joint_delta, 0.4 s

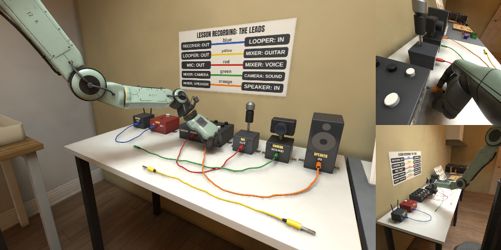R joints 37 23 59 -31 -58 96, 561 -452 21, 39 -7 -92, -38 -92 -9, 2, tips 21 40 129, 24 67 132, 8 54 75, -14 52 67. Torso joints 742. Base. Camera -259 -622 375, 90 31 -30, 32 -95 -1

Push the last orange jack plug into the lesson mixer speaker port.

R498506491497502507498t504516493i503485491m500500500r500500501 B500500500
